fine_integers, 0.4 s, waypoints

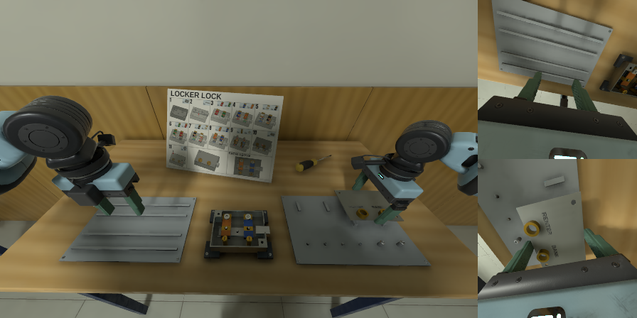R 477 -367 58, 0 0 -100, 100 -1 0, 100. L 411 261 126, 0 0 -100, 0 -100 0, 60. Base. Head 0 40. Camera 208 0 444, 77 0 -64, 0 -100 0
47683,-36740,5807,-22368,-22047,-62,9952,41125,26084,12564,31408,10,-29,5989,0,0,0,10,6989

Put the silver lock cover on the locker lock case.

46944,-30876,7989,-22282,-22053,35,8800,41106,26077,12554,31405,9,-28,5989,-8,-5,0,15,6993
